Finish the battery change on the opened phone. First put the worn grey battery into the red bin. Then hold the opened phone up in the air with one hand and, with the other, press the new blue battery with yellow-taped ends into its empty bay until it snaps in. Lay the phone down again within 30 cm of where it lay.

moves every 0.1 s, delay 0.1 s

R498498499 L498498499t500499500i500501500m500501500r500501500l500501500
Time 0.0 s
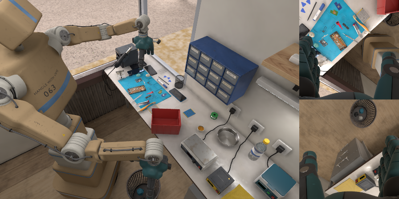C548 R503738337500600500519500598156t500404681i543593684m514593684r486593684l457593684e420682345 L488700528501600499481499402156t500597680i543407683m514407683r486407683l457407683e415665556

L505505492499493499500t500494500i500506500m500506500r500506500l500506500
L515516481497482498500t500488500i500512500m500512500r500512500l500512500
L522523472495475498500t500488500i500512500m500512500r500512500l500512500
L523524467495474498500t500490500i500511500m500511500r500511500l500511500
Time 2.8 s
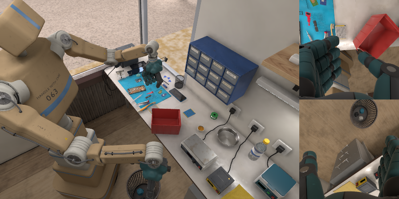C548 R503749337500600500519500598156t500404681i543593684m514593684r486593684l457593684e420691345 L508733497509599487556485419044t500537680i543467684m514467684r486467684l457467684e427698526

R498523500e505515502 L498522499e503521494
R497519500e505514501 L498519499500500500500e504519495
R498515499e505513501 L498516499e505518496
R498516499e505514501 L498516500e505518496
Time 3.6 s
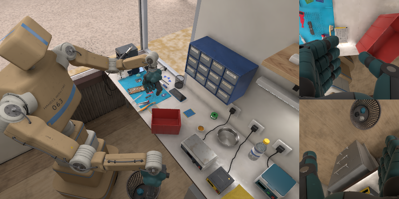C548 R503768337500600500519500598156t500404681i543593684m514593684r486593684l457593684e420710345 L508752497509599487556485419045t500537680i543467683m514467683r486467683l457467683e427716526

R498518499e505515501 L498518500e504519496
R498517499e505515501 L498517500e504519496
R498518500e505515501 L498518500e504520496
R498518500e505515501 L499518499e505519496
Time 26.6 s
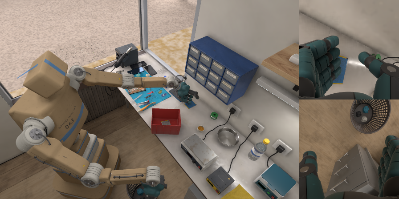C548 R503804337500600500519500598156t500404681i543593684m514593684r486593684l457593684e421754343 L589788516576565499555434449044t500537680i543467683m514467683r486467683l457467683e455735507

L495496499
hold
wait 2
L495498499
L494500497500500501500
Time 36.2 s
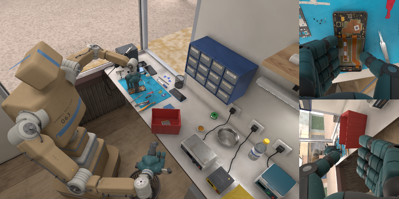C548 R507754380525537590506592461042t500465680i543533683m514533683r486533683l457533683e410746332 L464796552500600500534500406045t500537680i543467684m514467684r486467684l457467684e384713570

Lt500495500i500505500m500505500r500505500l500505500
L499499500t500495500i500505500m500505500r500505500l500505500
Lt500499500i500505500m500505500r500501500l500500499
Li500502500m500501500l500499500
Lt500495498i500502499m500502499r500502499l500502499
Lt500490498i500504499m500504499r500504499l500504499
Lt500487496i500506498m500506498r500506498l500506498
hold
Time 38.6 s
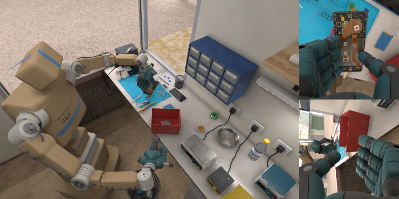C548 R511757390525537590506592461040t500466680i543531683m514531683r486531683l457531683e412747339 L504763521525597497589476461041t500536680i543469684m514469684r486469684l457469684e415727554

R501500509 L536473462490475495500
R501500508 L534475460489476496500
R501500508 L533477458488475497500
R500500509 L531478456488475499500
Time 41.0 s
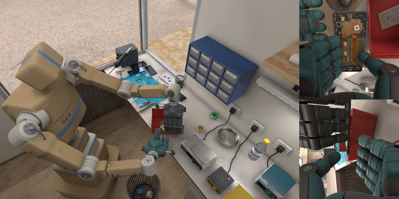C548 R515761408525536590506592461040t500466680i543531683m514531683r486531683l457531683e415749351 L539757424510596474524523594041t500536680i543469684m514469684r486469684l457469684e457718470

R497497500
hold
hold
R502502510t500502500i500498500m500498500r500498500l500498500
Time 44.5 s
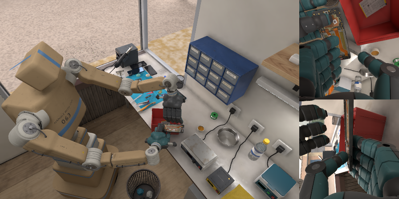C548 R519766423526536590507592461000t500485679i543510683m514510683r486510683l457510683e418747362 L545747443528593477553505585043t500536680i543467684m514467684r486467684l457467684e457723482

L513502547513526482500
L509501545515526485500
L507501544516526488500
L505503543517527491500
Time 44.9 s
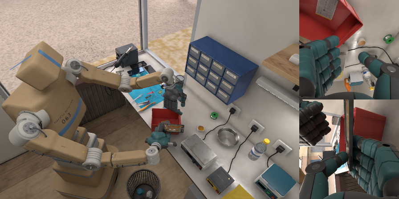C548 R520766424526536590507592461000t500485679i543510683m514510683r486510683l457510683e419746362 L549749462539591483578478559044t500536680i543467684m514467684r486467684l457467684e453728495

L504505542518528493500
L502506540518528496500
L501509539518528499500
L499511537517528502500
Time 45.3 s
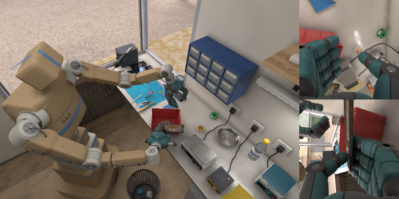C548 R519766424526536590507592461000t500485679i543510683m514510683r486510683l457510683e419746362 L551754483538592492593463505044t500536680i543467684m514467684r486467684l457467684e452727504

L496514535516529504500
L493518532514529506500
L490523528512529509500
L487527524510530511500
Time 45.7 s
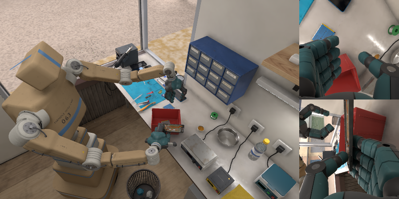C548 R519766424526536590507592461000t500485679i543510683m514510683r486510683l457510683e418747362 L549762495526596496589474463044t500536680i543467684m514467684r486467684l457467684e452724507

L483532519509530512500
L478539512507529512500
L475543506505528512500
L479542503503521510500
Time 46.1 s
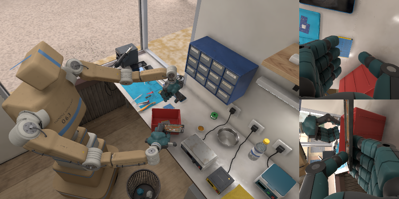C548 R520766424526536590507592461000t500485679i543510683m514510683r486510683l457510683e418747362 L540780502506600499565495424044t500536680i543467684m514467684r486467684l457467684e453725505

L485537500501513506500
Rt500520491i500490496r500490496 L490521498501506503500
hold
hold
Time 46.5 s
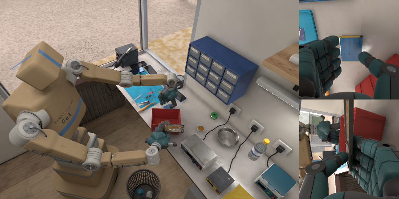C548 R520766424526536590507592461000t500485679i543510683m514510683r486510683l457510683e418747362 L537791502500600500555500417044t500536680i543467684m514467684r486467684l457467684e453726503

hold
L497498500
L498500499
L498502499
L498502498
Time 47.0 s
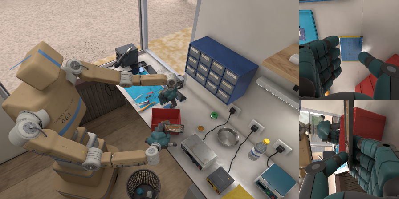C548 R520766424526536590507592461000t500485679i543510683m514510683r486510683l457510683e418746362 L537792502500600500556500417044t500536680i543467684m514467684r486467684l457467684e453726502

L498502499
L497502499
L497502499
L497502499
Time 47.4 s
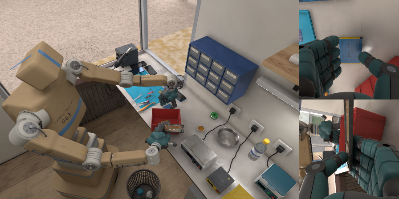C548 R520766424526536590507592461000t500485679i543510683m514510683r486510683l457510683e418746362 L537794502500600500556500417044t500536680i543467684m514467684r486467684l457467684e453726501

L497502499
L497502499500499500500
L497502499
L497501499
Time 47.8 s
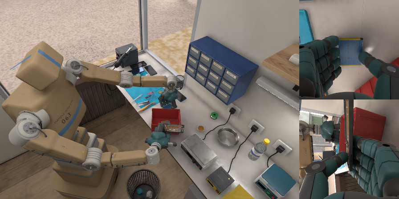C548 R520766424526536590507592461000t500485679i543510683m514510683r486510683l457510683e418746362 L538797501499600500556500417044t500536680i543467684m514467684r486467684l457467684e454725500

L496502499
L496502499
L496497499
hold
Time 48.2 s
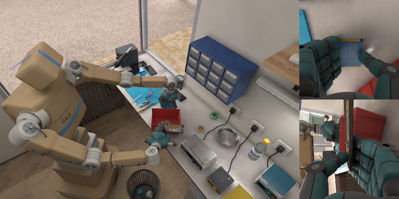C548 R519766423526536590507592461000t500485679i543510683m514510683r486510683l457510683e419746362 L538797501500600500556500417043t500536680i543467684m514467684r486467684l457467684e454725500

hold
hold
Lt500501501
hold
Lt500499501i500502500m500503500r500503500l500503500
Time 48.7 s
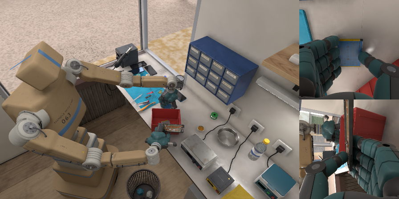C548 R519766424526536590507592461000t500485679i543510683m514510683r486510683l457510683e419746362 L538797501500600500556500417043t500536680i543467684m514467684r486467684l457467684e454725500

L495498500t500495500i500505500m500505500r500505500l500505500
Li500505500m500505500r500505500l500505500
Rt500519491i500490495r500490495 Lt500494500i500505500m500505500r500505500l500505500
L496500499t500494500i500505500m500505500r500505500l500505500
Li500505500m500505500r500505500l500501500
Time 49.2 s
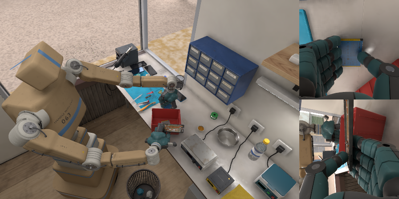C548 R519766424526536590507592461000t500485679i543510683m514510683r486510683l457510683e419746362 L538797502500600500557500418034t500532681i543472684m514472684r486472684l457472684e454725500

L496500499t500499500i500506500m500506500r500506500l500499500
L496499499i500506499m500506499r500506499
Li500507499m500507499r500502499
hold
hold
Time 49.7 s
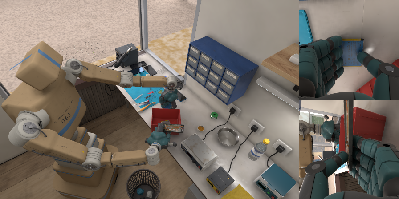C548 R519766424526536590507592461000t500485679i543510683m514510683r486510683l457510683e419746362 L538797502500600500557500417034t500534681i543474684m514474684r486474684l457474684e454725500

hold
hold
hold
hold
Lt500495498i500503499m500503499r500503499l500503499
Lt500490497i500505498m500505498r500505498l500505498
Lt500486496i500506498m500506498r500506498l500507498
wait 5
Rt500518492
hold
hold
L499483500501498498500
L502468500502494495500
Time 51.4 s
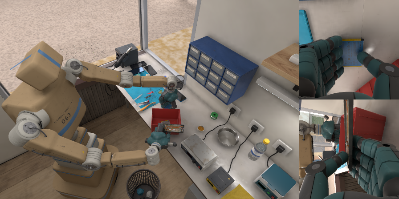C548 R520766424526536590507592461000t500485679i543510683m514510683r486510683l457510683e419746362 L538795502501600501557500418034t500534681i543474684m514474684r486474684l457474684e453726501

L509456500502487489500
L512451499502480485500
L511450494500475483500
L509451487498472483500
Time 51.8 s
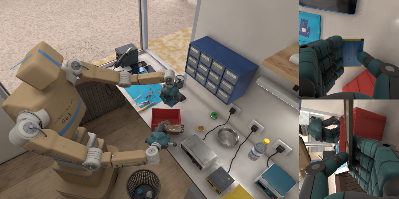C548 R519766424525536590507592461000t500485679i543510683m514510683r486510683l457510683e418746362 L544773500524597507580485442034t500534681i543474684m514474684r486474684l457474684e449731507

L505455481494471485500
L502458475490471487500
L500464470487472490500
L499468465484472493500
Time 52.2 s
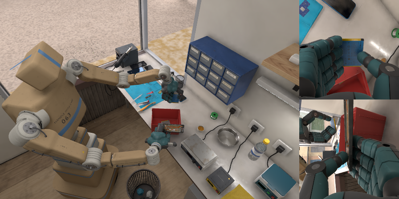C548 R519766424526536590507592461000t500485679i543510683m514510683r486510683l457510683e419746362 L545756489538592505592463485034t500534681i543474684m514474684r486474684l457474684e448733506

L499473461482472496500
L498478460482473500500
L498481458482473503500
L496485457482473506500
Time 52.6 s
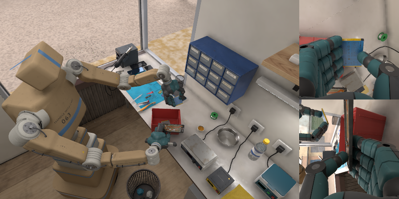C548 R520766424526536590507592461000t500485679i543510683m514510683r486510683l457510683e419746362 L545748471537593495588467535034t500534681i543474684m514474684r486474684l457474684e452730498

L495488455482474508500
L495490454483474509500
L494492453484473511500
L491494453485473513500
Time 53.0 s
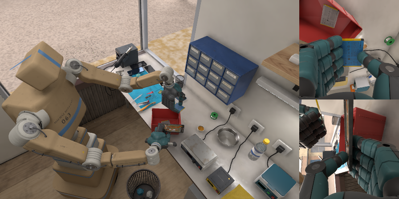C548 R520766424526536590507592461000t500485679i543510683m514510683r486510683l457510683e418746362 L543745453528595485571490569034t500534681i543474684m514474684r486474684l457474684e456723486

L489495453487474514500
L488498454488474515500
L488505456490475515500
L489513460493478513500
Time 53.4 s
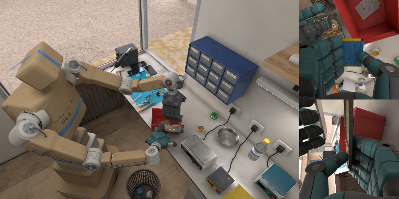C548 R519766423526536590507592461000t500485679i543510683m514510683r486510683l457510683e418747362 L539746432514596476537517591034t500534681i543474684m514474684r486474684l457474684e459717475

L493518473496487507500
L497518488498496502500
L498511498
L499502500
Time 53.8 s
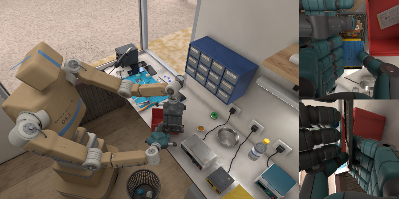C548 R520766423526536590507592461000t500485679i543510683m514510683r486510683l457510683e418747362 L538754424510596474524523594034t500534681i543474684m514474684r486474684l457474684e458718470

Rt500518493i500489495m500490496r500489495
hold
L498498500500500499500
L497500501500498498500
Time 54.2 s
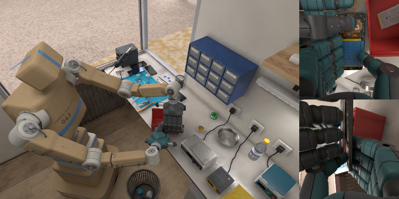C548 R519766423526536590507592461000t500485679i543510683m514510683r486510683l457510683e418747362 L538754424510596474525523594034t500534681i543474684m514474684r486474684l457474684e458718470

L496501501499497496500
L497502500
L498502499
L499502498
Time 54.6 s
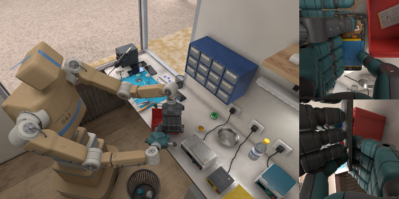C548 R519766423526536590507592461000t500485679i543510683m514510683r486510683l457510683e418746362 L538755425514595473523523595034t500534681i543474684m514474684r486474684l457474684e456722471

L499502498
L498500498
L498499497
L497500499
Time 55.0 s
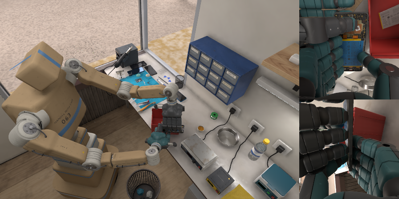C548 R520766423526536590506592461000t500485679i543510683m514510683r486510683l457510683e419746362 L538756424514595473523523595034t500534681i543474684m514474684r486474684l457474684e456722470

L496500501
L498500503
L500500503
L501500500
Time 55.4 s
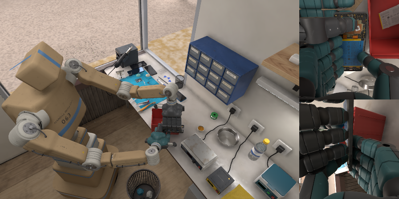C548 R519766424525536590506592461000t500485679i543510683m514510683r486510683l457510683e419746362 L538756424514595473523523594034t500534681i543474684m514474684r486474684l457474684e456722471

L501499498
L499499498
L497499500
hold
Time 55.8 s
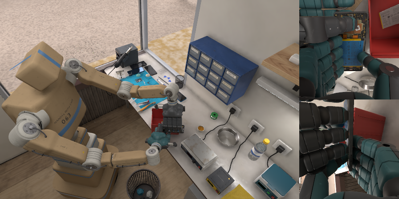C548 R520766423525536590506592461000t500485679i543510683m514510683r486510683l457510683e419746362 L538756424514595473523523594034t500534681i543474684m514474684r486474684l457474684e456722471

L497500500
hold
hold
L498499501501499499500
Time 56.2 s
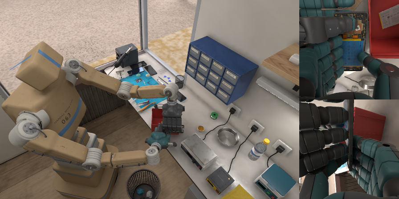C548 R519766423525536590506592461000t500485679i543510683m514510683r486510683l457510683e419746362 L538756424514595473523523594034t500534681i543474684m514474684r486474684l457474684e456722471

L498498502502498500500
L497500502501498500500
hold
L499501501
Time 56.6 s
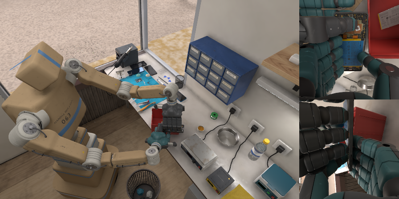C548 R519766424525536590506592461000t500485679i543510683m514510683r486510683l457510683e419746362 L538756424514596475521522595034t500534681i543474684m514474684r486474684l457474684e456722470

L500500500
L499500499
hold
L497500500
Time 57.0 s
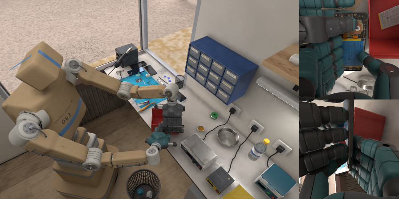C548 R520766423525536590506592461000t500485679i543510683m514510683r486510683l457510683e419746362 L538756424514596475521522595034t500534681i543474684m514474684r486474684l457474684e456722470

hold
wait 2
L499500500
L499500501501500500500
L499500501
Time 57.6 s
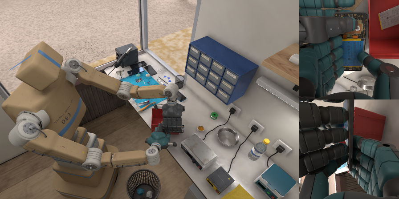C548 R520766423525536590506592461000t500485679i543510683m514510683r486510683l457510683e419746362 L538756424514596475521522595034t500534681i543474684m514474684r486474684l457474684e456721470

L500501502
hold
hold
L498500500
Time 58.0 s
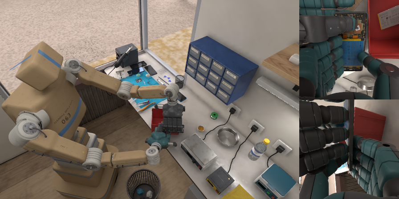C548 R520766424525536590506592461000t500485679i543511683m514511683r486511683l457510683e419746362 L539756424513596475521522595034t500534681i543474684m514474684r486474684l457474684e456721470

hold
L498501500
L498501500
hold
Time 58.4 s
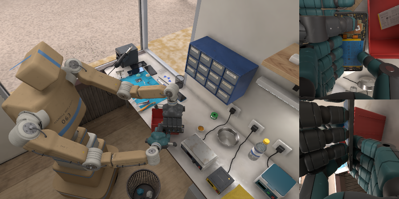C548 R520766423525536590506592461000t500485679i543511683m514511683r486511683l457510683e419746362 L538756424513596475522522595034t500534681i543474684m514474684r486474684l457474684e456721470

hold
L498498500500500500500
hold
hold
hold
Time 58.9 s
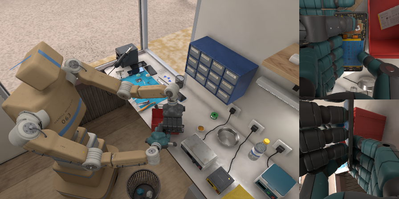C548 R520766423525536590506592461000t500485679i543510683m514511683r486511683l457510683e419746362 L538756424513596475522522595034t500534681i543474684m514474684r486474684l457474684e456721470

Rt500517493i500488494m500489495r500488494 L498498500500500500500
hold
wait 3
L498498500
hold
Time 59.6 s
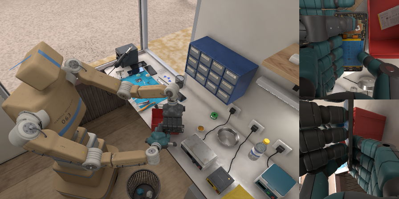C548 R520766424525536590507592461000t500485680i543510683m514510683r486510683l457510683e419746362 L538756424513596475522522595034t500534681i543474684m514474684r486474684l457474684e457720470

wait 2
L498499500l500506498
L498501500500499499500t500491497i500502499m500502499r500502499l500502499
L498502500t500498499i500496500m500496500r500496500l500496500
Lt500502500i500494500m500494500r500494500l500494500
Li500494500m500494500r500494500l500494500
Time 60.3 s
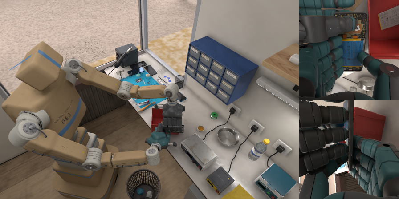C548 R519766423525536590506592461000t500485680i543510683m514510683r486510683l457510683e419746362 L538757425513596475521522595034t500532680i543472683m514472683r486472683l457472683e456721470

Lt500504500i500494500
Lt500505500i500494500
Lm500498500l500498500
L497497498t500501500
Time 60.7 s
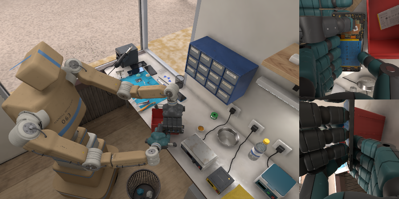C548 R519766423526536590506592461000t500485680i543510683m514510683r486510683l457510683e418746362 L539757425513596475522522595041t500536680i543469683m514469683r486469683l457469683e456721470

L497493499i500495500
L496490498499497500500l500498501
L497490494499491502500i500497500
L498493490498487504500i500500501l500501500
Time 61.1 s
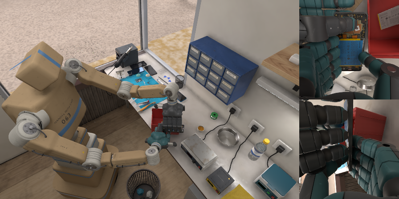C548 R519766424526536590507592461000t500485680i543510683m514510683r486510683l457510683e419746362 L538754424514596475515523596044t500536680i543467683m514467683r486467683l457467683e457720470

L498494487497485505500i500501500r500501500l500501500
L498496488497485505500
L498498490497487504500
L498500493498490503500
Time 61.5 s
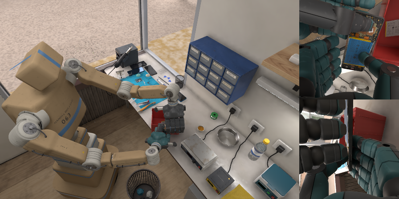C548 R520766423526536590507592461000t500485680i543510683m514510683r486510683l457510683e419746362 L538753419512596473492528596043t500536680i543467683m514467683r486467683l457467683e457718467

L498499496
hold
Lt500499500
hold
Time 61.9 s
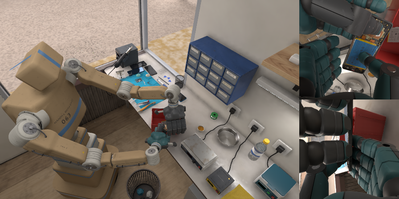C548 R519766423526536590507592461000t500485680i543510683m514510683r486510683l457510683e418747362 L538754418512596473488528595043t500536680i543467683m514467683r486467683l457467683e457717466

hold
hold
L497498501
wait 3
L498499500499500500500
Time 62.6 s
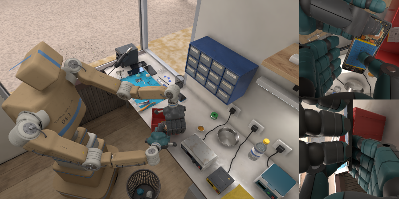C548 R520766423526536590507592461000t500485680i543510683m514510683r486510683l457510683e418746362 L538754418512596473488528595042t500536680i543467683m514467683r486467683l457467683e457718466

L499500499
L499502499
L499503498
L498504498
